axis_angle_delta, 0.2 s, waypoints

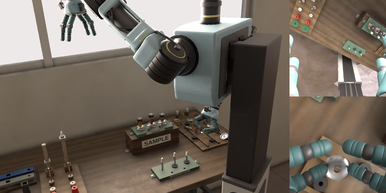R 189 -262 84, 12 58 -80, 99 -2 14, 10, tips 19 -13 106, 19 13 106, -19 20 109, -19 -21 109. L 559 115 606, 0 0 -100, 0 -100 0, 112, tips 19 66 131, 19 -66 131, -19 -66 131, -19 66 131. Base. Camera -323 847 777, 57 -73 -37, -80 -59 -5

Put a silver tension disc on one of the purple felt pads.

right position: 0.5 4.2 0.4; rotation: -0.94 0.29 -0.17 3.4; gripper: 1.0; thumb: 0.0 0.0 0.0; index: 0.0 0.0 0.0; middle: 0.0 -0.8 -0.4; ring: 0.0 0.8 -0.4
left position: 0.0 0.0 0.0; rotation: -0.88 -0.38 -0.28 0.1
base: 0.0 0.0 0.0
